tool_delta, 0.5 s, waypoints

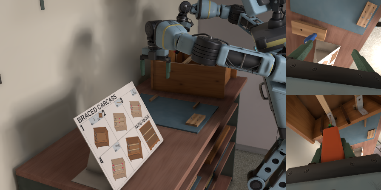R 191 448 2002, -24 92 -31, 79 0 -62, 42. L 45 477 1486, -1 100 -1, 92 1 -40, 110. Base. Camera 750, -1 36 93, 100 2 0

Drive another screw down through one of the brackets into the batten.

R501500503500500500490 L500500500 B500500500
